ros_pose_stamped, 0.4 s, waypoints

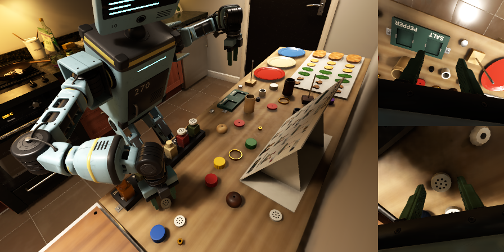R 504 -350 867, 1 1 -100, 33 94 1, 55. L 345 378 1043, 1 1 -100, -9 100 1, 55. Base. Camera 844 -543 1479, -53 56 -64, 78 62 -10
right_pose: {position: {x: 0.5043, y: -0.3503, z: 0.8668}, orientation: {x: 0.168, y: 0.986, z: 0.004, w: 0.002}}
right_gripper: {position: 0.0546}
left_pose: {position: {x: 0.3449, y: 0.3782, z: 1.0431}, orientation: {x: -0.043, y: 0.999, z: 0.004, w: 0.004}}
left_gripper: {position: 0.0546}
base: {forward: 0.0000, left: 0.0000, turn_left: 0.000}

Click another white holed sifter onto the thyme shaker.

right_pose: {position: {x: 0.5039, y: -0.3504, z: 0.8513}, orientation: {x: 0.166, y: 0.986, z: 0.003, w: 0.007}}
left_pose: {position: {x: 0.3450, y: 0.3782, z: 1.0430}, orientation: {x: -0.043, y: 0.999, z: 0.004, w: 0.004}}
